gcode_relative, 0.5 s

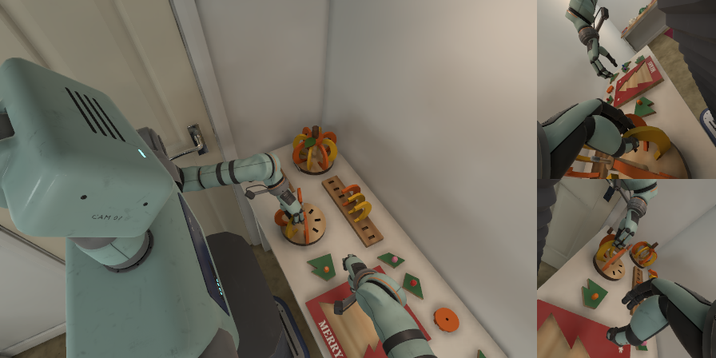R 358 -66 152, 0 0 -100, 34 94 0, 42, tips 13 12 105, 18 66 105, 3 67 105. L 309 169 123, 2 -5 -100, -42 91 -5, 4, tips 12 -30 104, 20 -47 105, 6 -47 105. Base. Camera 132 -233 936, 17 57 -80, 91 -41 -10

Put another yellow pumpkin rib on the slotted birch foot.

T1 G91 G1 X0.0 Y0.0 Z0.0 A0.0 B0.0 C0.0 S42.0
T2 G91 G1 X0.4 Y-1.1 Z-0.3 A0.0 B0.0 C0.0 S12.4
T2 M100 (thumb) -0.9 14.9 3.6
T2 M100 (index) 1.2 -9.8 2.0
T2 M100 (middle) 0.8 -10.5 3.8
